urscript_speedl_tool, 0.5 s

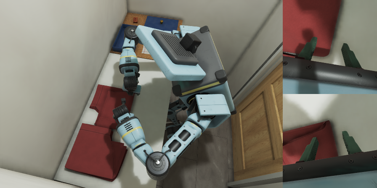R -53 1002 627, 3 96 27, 98 3 -21, 60. L -93 1000 432, 2 97 25, 98 3 -21, 61. Base. Camera 1059, 0 85 52, 100 0 0

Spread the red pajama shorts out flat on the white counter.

speedl(in_tool([-0.005, 0.004, 0.021, 0.00, 0.00, 0.00]), a=5) # right
rq_move(116) # right
speedl(in_tool([-0.006, 0.003, 0.022, 0.00, 0.00, 0.00]), a=5) # left
rq_move(112) # left
set_base([0.000, 0.000, 0.000])
